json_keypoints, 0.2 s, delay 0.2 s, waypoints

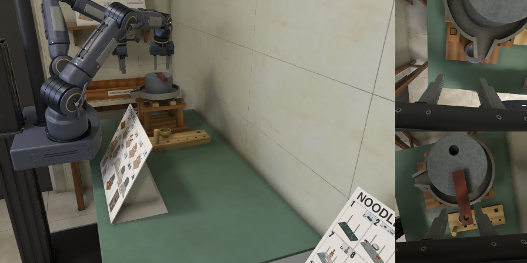R 500 178 357, 1 25 -97, 99 -11 -1, 46. L 336 330 321, 1 0 -100, 1 -100 0, 60. Base. Camera 118 -1372 726, 32 86 -41, 94 -34 1
{"right": {"points": [498.7, 148.2, 473.5, 467.7, 181.2, 357.5, 533.2, 174.1, 356.7]}, "left": {"points": [334.7, 330.5, 440.6, 336.0, 290.5, 320.7, 335.4, 370.0, 320.5]}, "base": [0.0, 0.0, 0.000]}

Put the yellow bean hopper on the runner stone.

{"right": {"points": [478.1, 58.3, 469.2, 449.0, 95.6, 353.1, 516.1, 68.3, 350.2]}, "left": {"points": [366.4, 261.4, 413.9, 376.9, 218.2, 293.4, 366.7, 308.9, 294.6]}, "base": [0.0, 0.1, 0.000]}
